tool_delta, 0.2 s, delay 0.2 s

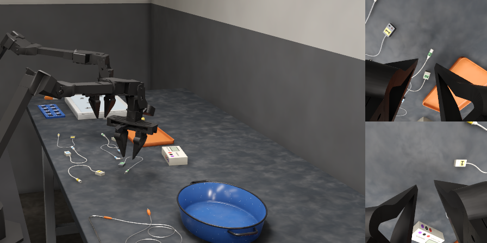R -148 573 1716, -8 100 -1, -92 -7 39, 30. L -284 566 2137, -5 100 0, 79 4 61, 30. Camera 649, 0 26 96, 100 -2 0

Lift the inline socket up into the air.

R469512519501501486501 L493508520499499519501
